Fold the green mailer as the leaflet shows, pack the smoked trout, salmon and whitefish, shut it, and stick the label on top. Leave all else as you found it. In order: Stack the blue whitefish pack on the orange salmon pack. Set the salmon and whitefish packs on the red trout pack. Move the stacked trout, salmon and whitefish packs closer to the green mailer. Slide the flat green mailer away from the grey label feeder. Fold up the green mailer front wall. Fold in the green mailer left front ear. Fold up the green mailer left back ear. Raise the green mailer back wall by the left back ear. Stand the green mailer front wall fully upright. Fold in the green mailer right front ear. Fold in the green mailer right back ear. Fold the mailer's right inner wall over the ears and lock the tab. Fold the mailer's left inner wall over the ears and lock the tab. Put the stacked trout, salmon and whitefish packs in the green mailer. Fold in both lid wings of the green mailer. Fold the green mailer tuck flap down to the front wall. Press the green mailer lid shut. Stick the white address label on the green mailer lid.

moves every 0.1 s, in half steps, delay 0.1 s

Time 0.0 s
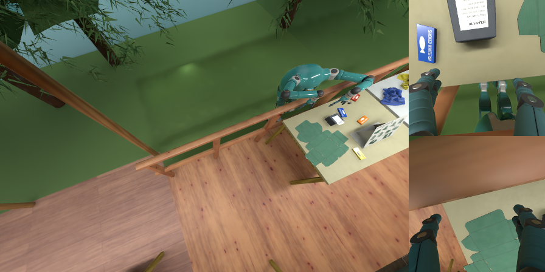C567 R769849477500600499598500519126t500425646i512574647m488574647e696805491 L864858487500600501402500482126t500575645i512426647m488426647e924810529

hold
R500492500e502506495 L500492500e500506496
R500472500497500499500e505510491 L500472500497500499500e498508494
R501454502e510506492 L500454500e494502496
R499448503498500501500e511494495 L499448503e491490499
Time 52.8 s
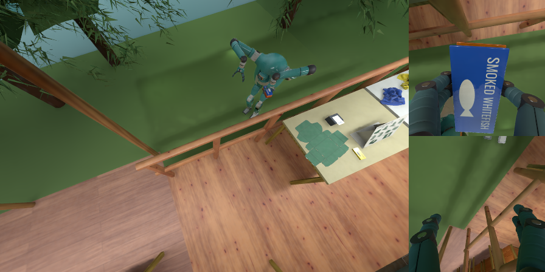C567 R583829582485597479581500442126t500425646i512574647m488574647e571774666 L661829520500600500401500484056t500541645i512467647m488467646e735755520

B504497493
B502498495
hold
B501499499
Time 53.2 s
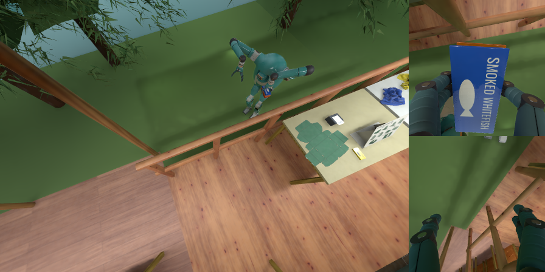C567 R581830583485597479580500440126t500425646i512574647m488574647e571774668 L658829520500600500401500485056t500541645i512467647m488467646e732755519

B501498498
B502498496
B504497493
B505496491
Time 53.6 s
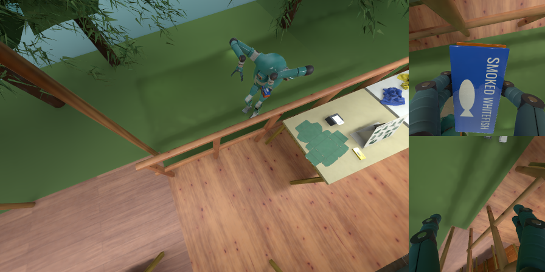C567 R580830585485597479580500440126t500425646i512574647m488574647e570774669 L656829521500600500401500486056t500541645i512467647m488467646e729755519

B506495490
B507494489
B507493488
B507493487
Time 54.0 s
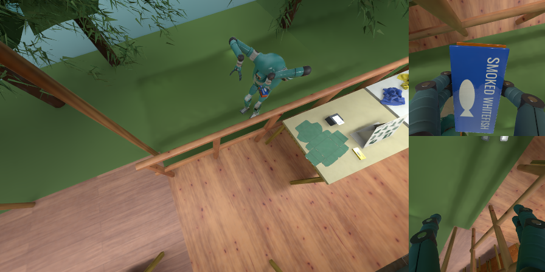C567 R575830588484597480578500437126t500425646i512574647m488574647e568774673 L649829522500600500401500490056t500541645i512467647m488467646e722755517

B508493486
B508493486
B507493487
B507494488
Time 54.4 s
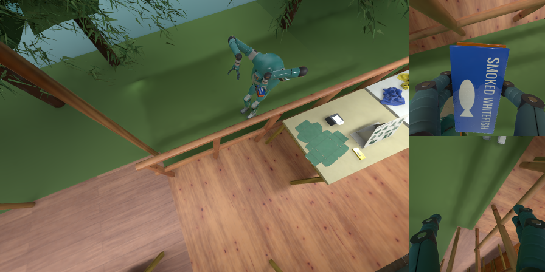C567 R568830593483597481575500434126t500425646i512574647m488574647e566774678 L640829524500600500400500494056t500541645i512467647m488467646e714755516

B506495489
B505495490
B505496492
B504497494
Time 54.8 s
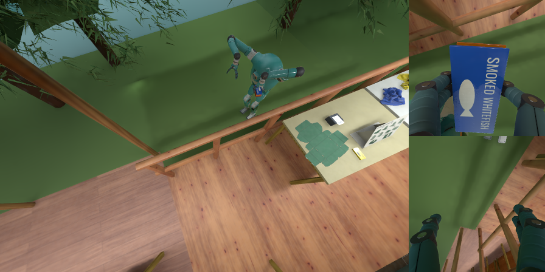C567 R565830596483597481573500432126t500425646i512574647m488574647e564774682 L635829525500600500400500497056t500541645i512467647m488467646e707755515

B502498496
hold
B501499499
B502499497
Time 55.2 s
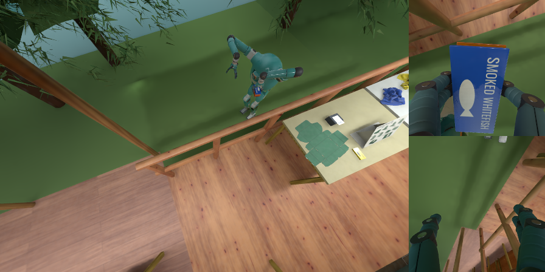C567 R564829597482597481572500431126t500425646i512574647m488574647e564774683 L633829526500600500400500497056t500541645i512467647m488467646e706755515

B503498495
Li500511497 B504496493
B505495491
B506495490
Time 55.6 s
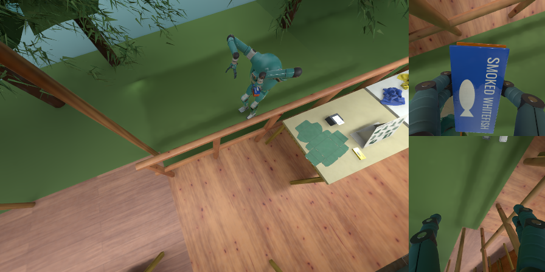C567 R561830600482597482571500430126t500425646i512574647m488574647e563774685 L629829527500600500400500499056t500541645i512468647m488468646e701755515

B507494488
B507493487
B507493487
B507493487
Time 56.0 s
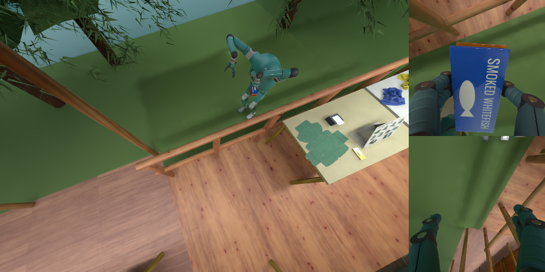C567 R557830604481597482568500427126t500425646i512574647m488574647e561774690 L621829529500600500400500503056t500541645i512468646m488468646e694755515

B508493486
B508494487
B507494488
B506495489
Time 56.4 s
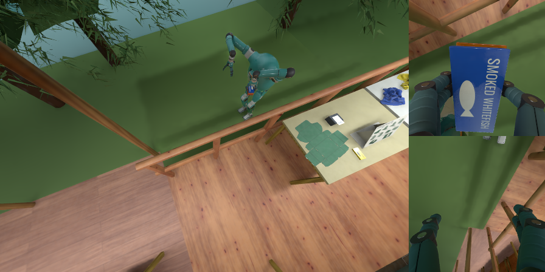C567 R552830609481597483566500424126t500425646i512574647m488574647e560774695 L614829531500600500400500507056t500541645i512468646m488468646e685755514

B505495491
B504496493
B503497494
hold
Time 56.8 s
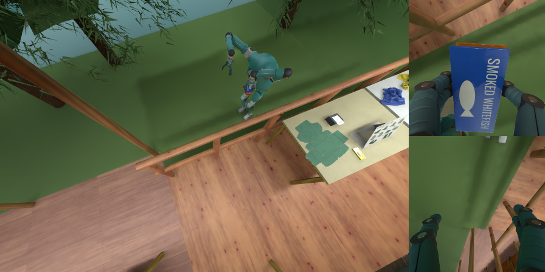C567 R549830613480597484564500423126t500425646i512574647m488574647e559774698 L609829534500600500400500509056t500541645i512468646m488468646e680755515

B501499498
B502499498
B503497494
B505495490
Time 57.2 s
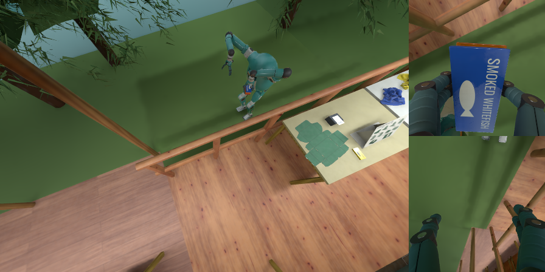C567 R548829614480597484563500422126t500425646i512574647m488574647e559774699 L608829534500600500401500510056t500541645i512468646m488468646e678755515

B508493487
B510492484
B511490481
B511489480
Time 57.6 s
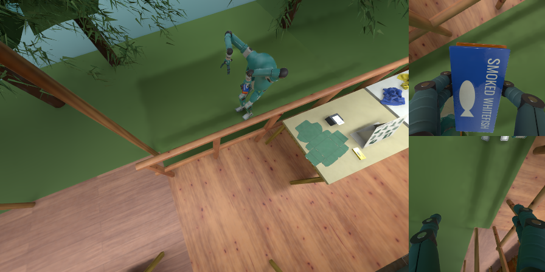C567 R543830621479597485559500419126t500425646i512574647m488574647e558774705 L598829538500600500401500515056t500541645i512468646m488468646e668755515

B511489479
B512489479
B512490479
B511491481
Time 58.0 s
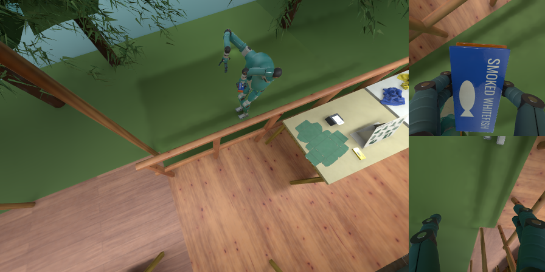C567 R536829630479597486554500416126t500425646i512574647m488574647e556774713 L587829544500600500402500521056t500541645i512468646m488468646e655755517

B509491483
B508492485
B506494488
B504497493
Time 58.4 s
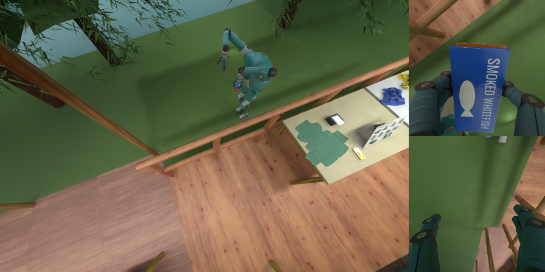C567 R532830638478597487550500413126t500425646i512574647m488574647e556774719 L578829549500600500403500526056t500541645i512468646m488468646e645755519

B502498497
B501500499
B502500500
B504500500
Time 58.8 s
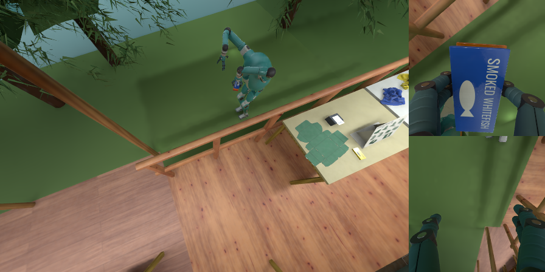C567 R531829638478597487550500413126t500425646i512574647m488574647e556774720 L577829549500600500403500526056t500541645i512468646m488468646e644755519

B505500500
B507500500
B508499500
B509499500
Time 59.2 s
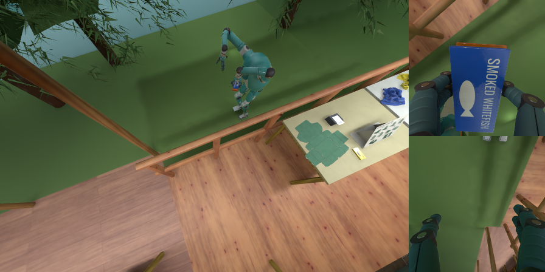C567 R528829637478597487550500413126t500425646i512574647m488574647e553774719 L574829548500600500403500526056t500541645i512468646m488468646e641755518

B509499500
B510500500
B510500500
B510499500
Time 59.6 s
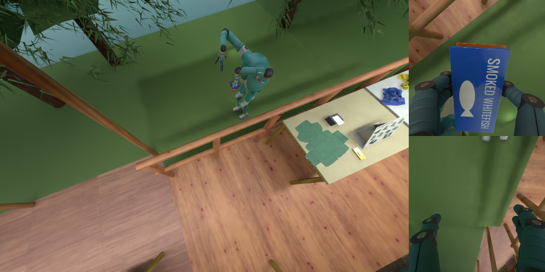C567 R524830635478597487550500413126t500425646i512574647m488574647e549774718 L570829547500600500403500526056t500541645i512468646m488468646e637755517

B510499500
B510500500
B509500500
B507500500
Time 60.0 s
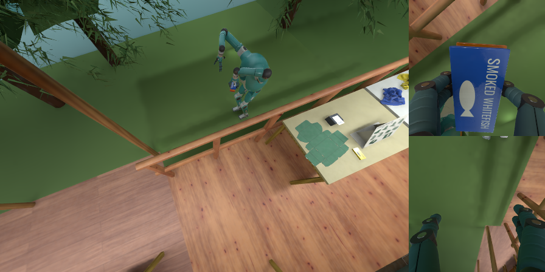C567 R521830635478597487550500413126t500425646i512574647m488574647e545774717 L566829546500600500403500526056t500541645i512468646m488468646e633755515

B506499500
B504499500
B503500500
hold
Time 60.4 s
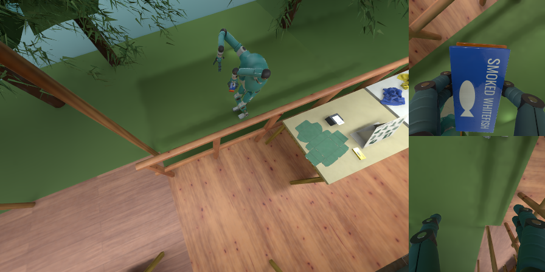C567 R519830634478597487550500413126t500425646i512574647m488574647e543774716 L564829546500600500403500526056t500541645i512468646m488468646e631755515

hold
B502500500
B504500500
B505499500
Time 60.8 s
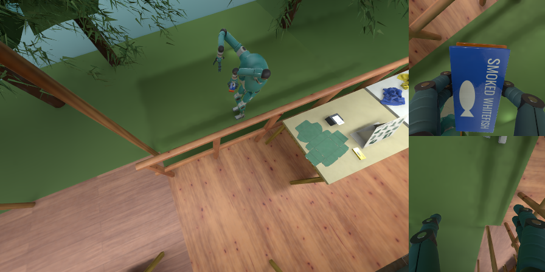C567 R518829634478597487550500413126t500425646i512574647m488574647e542774716 L564829545500600500403500526056t500541645i512468646m488468646e630755515

B506499500
B507500500
B508500500
B509500500
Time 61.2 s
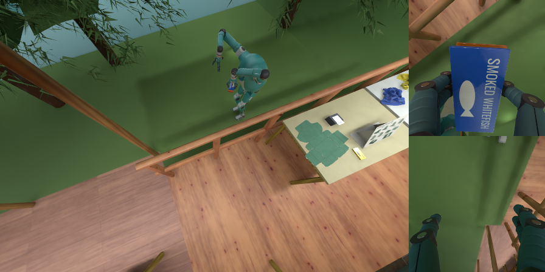C567 R515829633478597487550500413126t500425646i512574647m488574647e540774715 L561829544500600500403500526056t500541645i512468646m488468646e628755514

B510499500
B511499500
B511499500
B510500500
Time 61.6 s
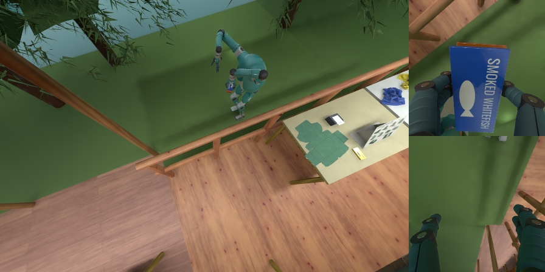C567 R510830632478597487550500413126t500425646i512574647m488574647e535774714 L556829543500600500403500526056t500541645i512468646m488468646e623755513

B510500500
B510500500
B509499500
B508499499
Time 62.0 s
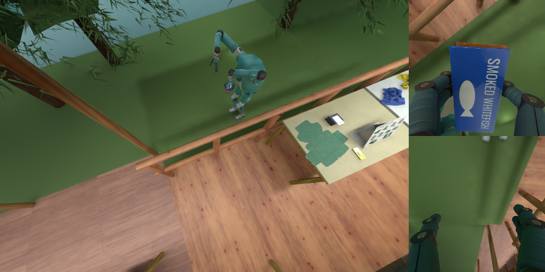C567 R507830630478597487550500413126t500425646i512574647m488574647e531774712 L553829542500600500403500526056t500541645i512468646m488468646e619755511

B507499499
B505500500
B504500501
B503500500
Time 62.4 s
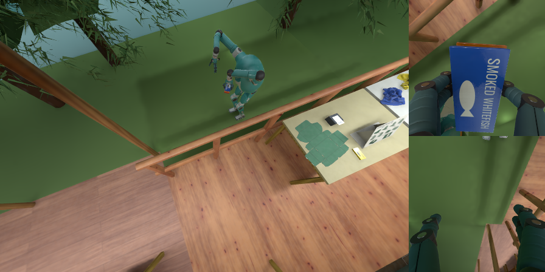C567 R504830630478597487550500413126t500425646i512574647m488574647e529774712 L550829541500600500403500526056t500541645i512468646m488468646e617755511

hold
hold
B502500500
B503500500
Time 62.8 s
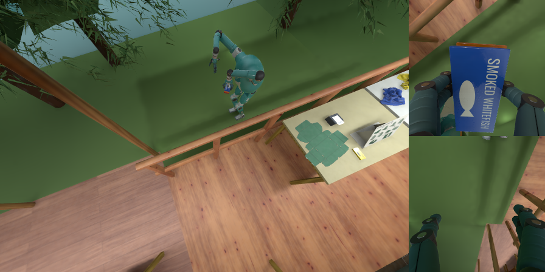C567 R504829630478597487550500413126t500425646i512574647m488574647e528774712 L550829541500600500403500526056t500541645i512468646m488468646e616755510

B505500500
B506500500
B507500500
B508499500
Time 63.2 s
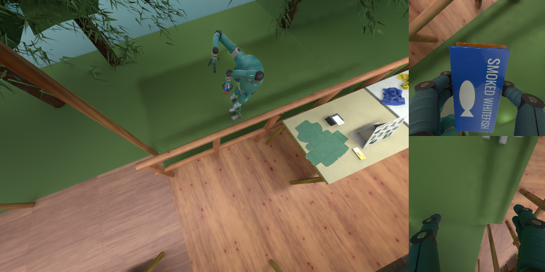C567 R502830629478597487550500413126t500425646i512574647m488574647e526774711 L547829540500600500403500526056t500541645i512468646m488468646e614755510

B509499500
B510499500
B511500500
B511500500
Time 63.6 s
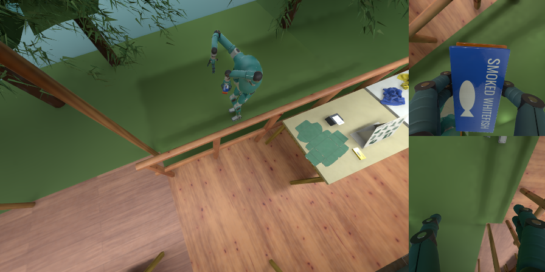C567 R498830628478597487550500413126t500425646i512574647m488574647e522774710 L543829539500600500403500526056t500541645i512468646m488468646e610755508

B510500500
B510499500
B510499500
B509499500
